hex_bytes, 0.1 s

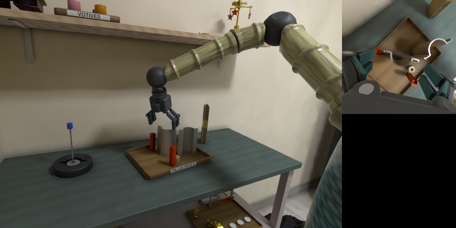R -18 288 844, 15 95 27, 88 -1 -48, 112. Base. Camera 453, 1 27 96, 100 -5 0

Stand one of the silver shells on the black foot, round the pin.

7DF80D877800800800000800800800
